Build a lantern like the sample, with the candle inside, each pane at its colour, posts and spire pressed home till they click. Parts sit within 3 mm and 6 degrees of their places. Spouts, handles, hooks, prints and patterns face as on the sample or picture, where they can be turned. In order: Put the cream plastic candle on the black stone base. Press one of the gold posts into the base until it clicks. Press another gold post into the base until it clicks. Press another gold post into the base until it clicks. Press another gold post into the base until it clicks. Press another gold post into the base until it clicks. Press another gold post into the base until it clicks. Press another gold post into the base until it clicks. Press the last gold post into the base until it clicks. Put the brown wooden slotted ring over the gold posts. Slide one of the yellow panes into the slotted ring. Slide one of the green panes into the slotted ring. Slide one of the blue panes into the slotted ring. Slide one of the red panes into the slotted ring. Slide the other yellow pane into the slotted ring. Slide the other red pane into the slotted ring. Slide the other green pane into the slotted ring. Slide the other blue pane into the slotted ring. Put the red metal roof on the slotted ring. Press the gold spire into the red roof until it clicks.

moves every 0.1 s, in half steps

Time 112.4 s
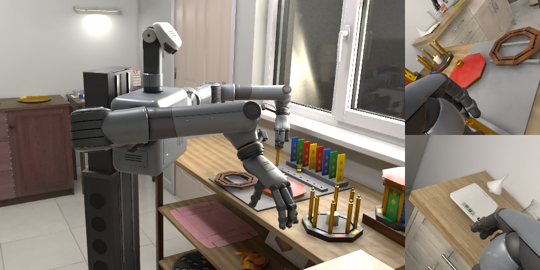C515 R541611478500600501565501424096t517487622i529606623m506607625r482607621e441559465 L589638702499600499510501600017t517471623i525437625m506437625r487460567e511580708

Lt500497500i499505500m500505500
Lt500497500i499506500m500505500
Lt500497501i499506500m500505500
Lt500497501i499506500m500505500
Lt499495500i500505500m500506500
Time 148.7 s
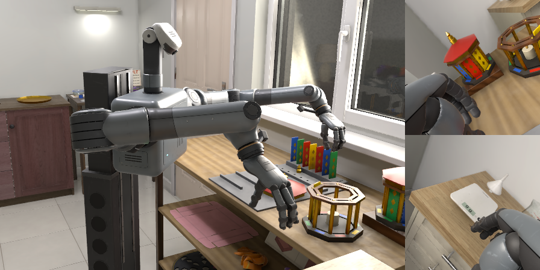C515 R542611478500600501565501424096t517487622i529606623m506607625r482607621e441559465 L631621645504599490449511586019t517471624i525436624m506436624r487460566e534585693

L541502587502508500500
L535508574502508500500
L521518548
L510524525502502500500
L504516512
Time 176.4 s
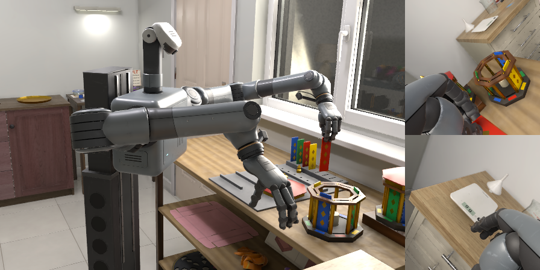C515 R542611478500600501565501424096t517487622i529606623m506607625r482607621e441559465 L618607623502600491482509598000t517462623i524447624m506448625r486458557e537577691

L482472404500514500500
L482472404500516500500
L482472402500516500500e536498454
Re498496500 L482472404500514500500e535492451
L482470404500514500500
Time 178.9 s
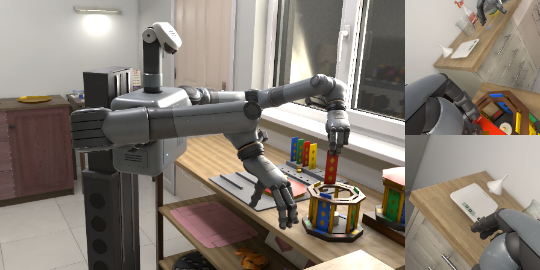C515 R542611478500600501565501424096t517487622i529606623m506607625r482607621e441559465 L609606579500600492508508599000t517462623i524447624m506448625r486458557e553581667

L500558500500502502500
L502566498
L502570498
L500568500
L498558500
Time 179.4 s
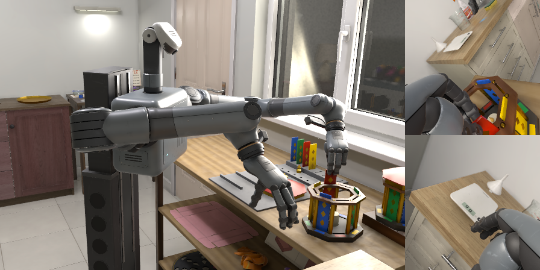C515 R542611478500600501565501424096t517487622i529606623m506607625r482607621e441559465 L609624579499600492509508599000t517462623i524447624m506448625r486458557e552588667

L500546500
L500534500
L500524500
L500512500
hold
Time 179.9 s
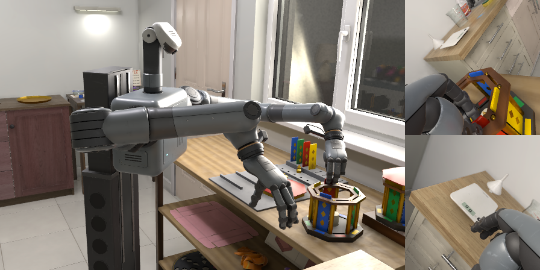C515 R542611478500600501565501424096t517487622i529606623m506607625r482607621e441559465 L609631578499600492509508599000t517461623i524447624m506448625r486458557e551591667

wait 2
Lt502485495i499507498m500508496
L500500502t500501500i500501500m500501500
Li500499500m500499500
L500502500t500501500i500499500m500498500
Lt500501499i500498499m500498499
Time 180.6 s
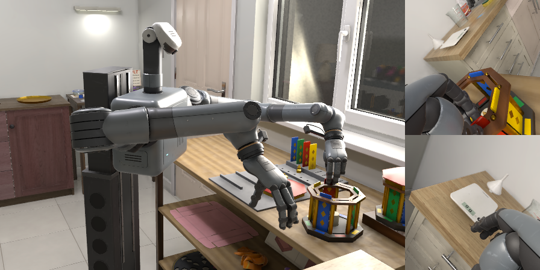C515 R542611478500600501565501424096t517487622i529606623m506607625r482607621e441559465 L609630578499600492508508599002t517463623i524445624m506446625r486458557e551591667

Lt500503500i500497500m500498500
Lt500509500i501491500m500490500r500501504
Lt500510501m500491500r500501505
Lt500510501i500495500r500501505
Lt500508501r500501505
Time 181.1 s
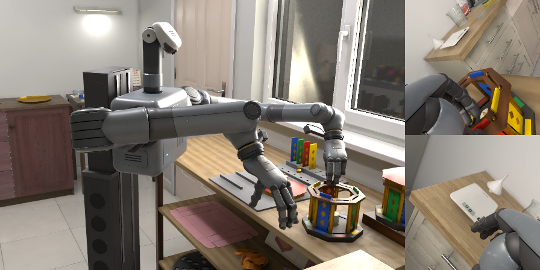C515 R542611478500600501565501424096t517487622i529606623m506607625r482607621e441559465 L609630578499600492509508599017t517470623i525436624m506436625r487459561e551591667

L500502502t500507501r500501505
hold
L500488502t499505501
L500468502t500499501e503482504
L503462518498498500500t500495500e498478514
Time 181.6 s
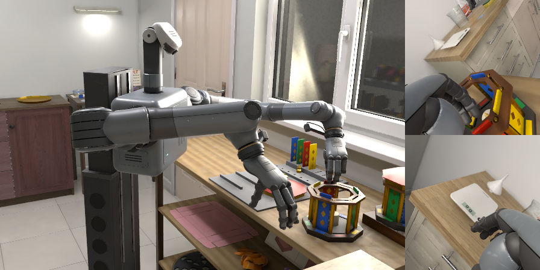C515 R542612478500600501565501424096t517487622i529606623m506607625r482607621e441559465 L609628579499600492508508599024t517477624i525436624m506436625r487460566e551590668

L503470538498496500500t500494500
L508480568500490500500
L511490591500486500500
L515494605500486500500
L513496607498486500500
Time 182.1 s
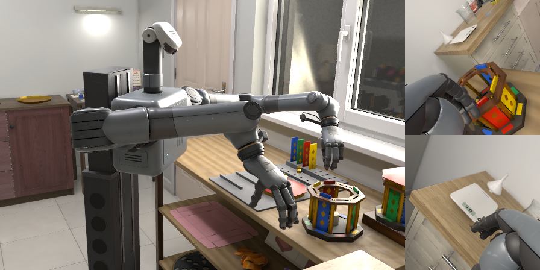C515 R542611478500600501565501424096t517487622i529606623m506607625r482607621e441559465 L612623598500600491499509600018t517471624i525436624m506436625r487460566e545586680

L513498607498484500500e461482554
L513498605500484502500e462474548
L513496607500484502500
L513498607500484500500
L513498607500484500500
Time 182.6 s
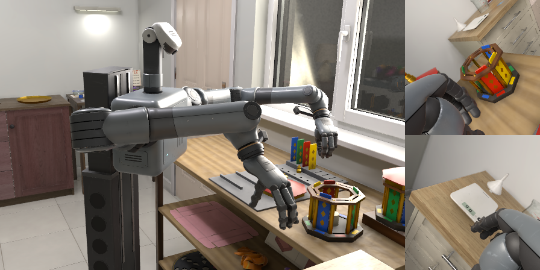C515 R542611478500600501565501424096t517487622i529606623m506607625r482607621e441559465 L616622627501600490484510598018t517471624i525436624m506436625r487460566e534581693

L513496607500484500500
L513496607500486500500
L513498607500486500500
L513498607500484502500
L513498607500484502500e489488508
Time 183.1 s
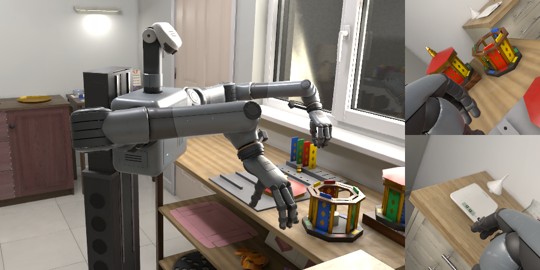C515 R542611478500600501565501424096t517487622i529606623m506607625r482607621e441559465 L620621656503599490470510595018t517471624i525436624m506436625r487460566e528578699

L513498607500484500500e491490505
L513498605500484500500e498492500
L512502599500486500500
L512506585500488500500
L508516559500490500500
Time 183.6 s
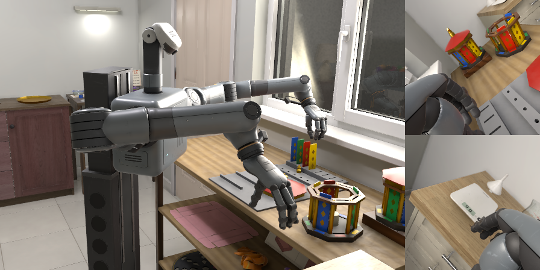C515 R542611478500600501565501424096t517487622i529606623m506607625r482607621e441559465 L624622684504599489457511590018t517471624i525436624m506436625r487460566e528577699

L505524532500492500500
L502518514
hold
hold
hold
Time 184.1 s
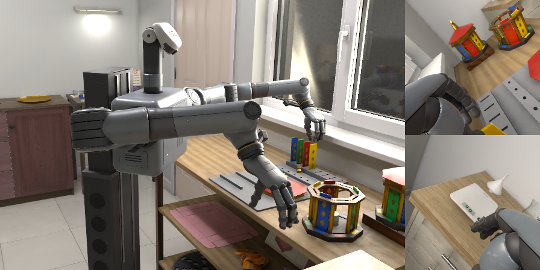C515 R542611478500600501565501424096t517487622i529606623m506607625r482607621e441559465 L625625688504599489454511588018t517471624i525436624m506436625r487460566e529579698

hold
L500516498
L500532498502498500500
L502536498
L502526498t500497500i500501501m500503500
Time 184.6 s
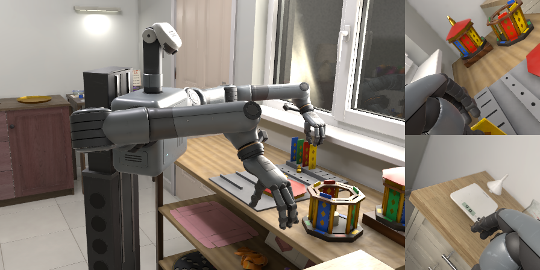C515 R542611478500600501565501424096t517487622i529606623m506607625r482607621e441559465 L625631688504599490453511588018t517470624i525436624m506436625r487460566e528580698

L500516498t500495500i500504501m500505500
L500506498t500494500i500505500m500505500
L500502500t500495500i499507500m500505500
Lt500495500i499507500m500505500
Lt500495500i499506500m500505500
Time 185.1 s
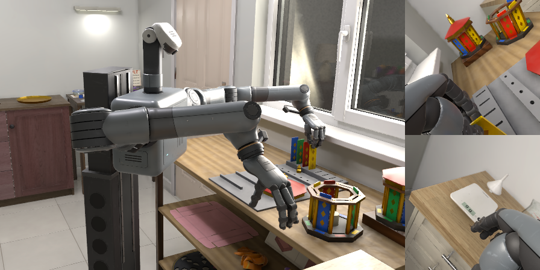C515 R542611478500600501565501424096t517487622i529606623m506607625r482607621e441559465 L625633688505599490453511588003t517463624i524444625m506444625r487460566e528581698

Lt500495500i499506499m500506500
Lt501493497i500505498m500503498
Lt502481492i499510496m500507495r500500498
L500498500t504470485i499514493m500512492r500500497
L498482500t504470485i499516492m500513492
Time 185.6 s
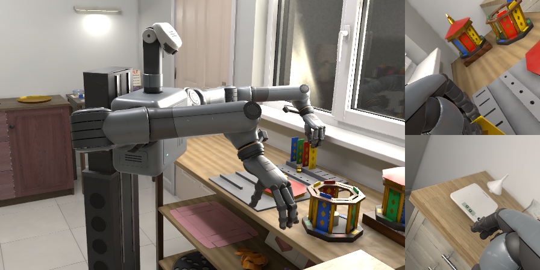C515 R542611478500600501565501424096t517487622i529606623m506607625r482607621e441559465 L625632688504599490453511588000t516460623i524446625m506446624r487460564e528581698

L498466502m500514493r500500497
L497458505i499517493r500500497
L497462505r500500497
L498476502t505472486r500500497
hold
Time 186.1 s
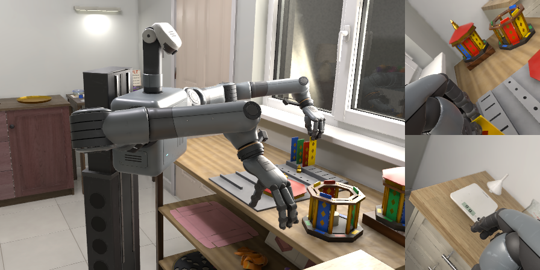C515 R542611478500600501565501424096t517487622i529606623m506607625r482607621e441559465 L624624688505599490453511588000t516460623i524446625m506446624r487460560e528578699

Lr500499497
hold
L499498496
L499492480r500499499
L499486462500498500500
L499478436500496500500e483480510
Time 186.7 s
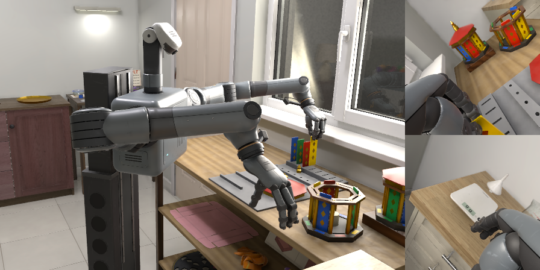C515 R542611478500600501565501424096t517487622i529606623m506607625r482607621e441559465 L624622684505599490453511587000t516460623i524446625m506446624r487458557e526577700

L498474413500496500500e489476510
L498470403500496500500e493480505
L498470399500494500500e496486503
L499470397498494500500e502488498
L499472397498494500500
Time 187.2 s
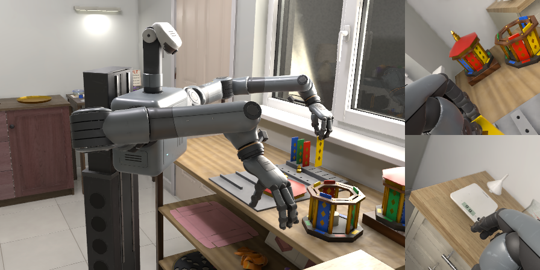C515 R542611478500600501565501424096t517487622i529606623m506607625r482607621e441559465 L624615658504600491448510585000t516460623i524446625m506446624r487458557e525572701

L499472395500494500500
L497472395500494500500
L498470397498494500500
L498470399498494500500
L498472397500494500500
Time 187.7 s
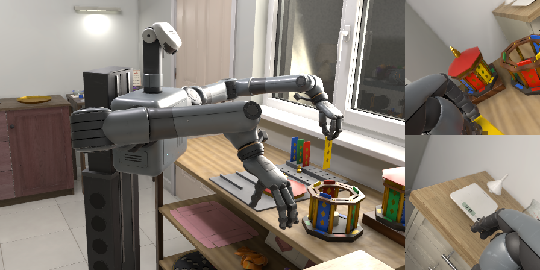C515 R542611478500600501565501424096t517487622i529606623m506607625r482607621e441559465 L623607630504600491444509582000t516460623i524446625m506446624r487458557e531574696

L498470397500496500500e540504466
L498470397500496500500e541504462
L499472397498494500500e540504458
L499474397498494500500
L498472397500494500500
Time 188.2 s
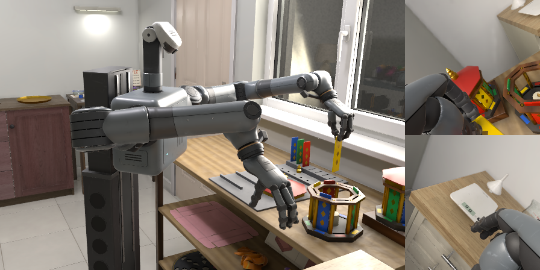C515 R542611478500600501565500424096t517487622i529606623m506607625r482607621e441559465 L622599602504600491440509579000t516460623i524446625m506446624r487458557e542575685

L498474397500494500500
L497480395500494500500
L497488393500494500500
L499492393500494498500
L499496395500494498500
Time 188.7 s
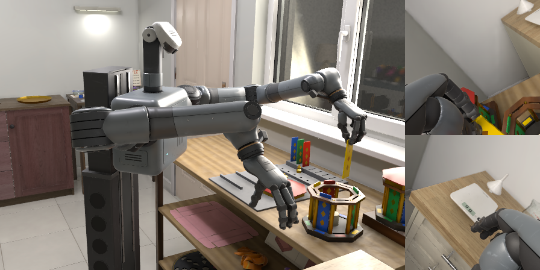C515 R542611478500600501565501424096t517487622i529606623m506607625r482607621e441559465 L622595573504600493435508576000t516460623i524446625m506446624r487458557e554576665

L498498397498496500500e525494424
L497506408498496500500e516492431
L497512424500496500500
L499520454
L499526480500498498500
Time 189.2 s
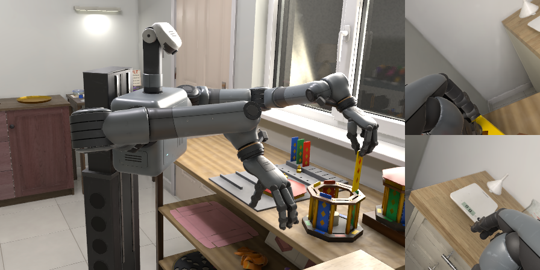C515 R542611478500600501565501424096t517487622i529606623m506607625r482607621e441559465 L621597551503600493432507573000t516460623i524446625m506446624r487458557e558575648

L500520498
hold
hold
hold
L500504498498500500500
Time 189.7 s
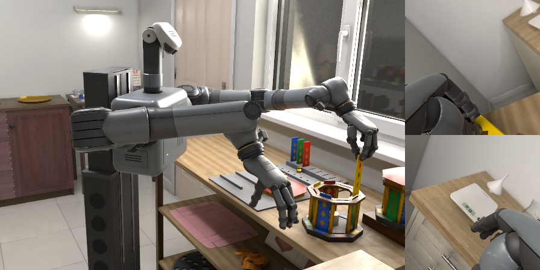C515 R542611478500600501565501424096t517487622i529606623m506607625r482607621e441559465 L621600551504600493432508573000t516460623i524446625m506446624r487458557e558576648

L500510500
L498518502
L498520502
L500514500
hold
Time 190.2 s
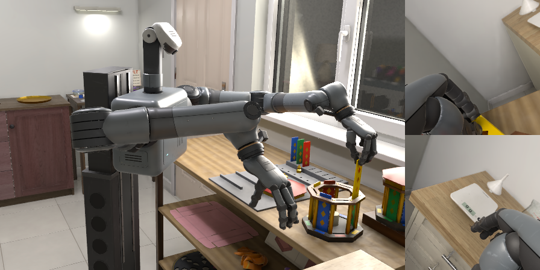C515 R542611478500600501565501424096t517487622i529606623m506607625r482607621e441559465 L621604551504600492432509573000t516460623i524446625m506446624r487458557e558578649

hold
hold
L500518500
L500540500
L500558500
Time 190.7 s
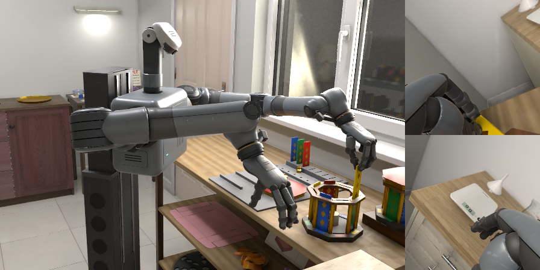C515 R542611478500600501565501424096t517487622i529606623m506607625r482607621e441559465 L621609551504600492432509573000t516460623i524446625m506446624r487458557e558581649

L500564500
L498570500t506472487i499518492r500499500
L498570500
L500558500
L500546500e496516503
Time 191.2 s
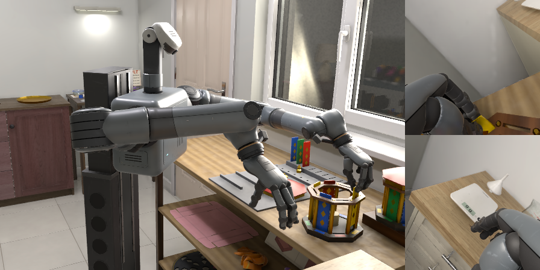C515 R542611478500600501565501424096t517487622i529606623m506607625r482607621e441559465 L621627550504600492432509573000t517461623i524446625m506446624r486457557e556589650

L500534500e498508502
L500524500
L500512500
hold
hold
Lt504478491i499513495m500510495
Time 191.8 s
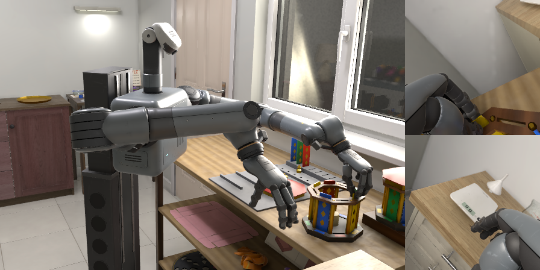C515 R542611478500600501565501424096t517487622i529606623m506607625r482607621e441559465 L621631550504600491432509573000t517461623i524446625m506446624r486457557e556590650

L500502502t501492497i500505498m500503498
Lt500501500i500499500m500499500
Lt500501500i500499500m500499500
L500502500t500502500i500499500m500499500
Lt500503500i500498500m500498500
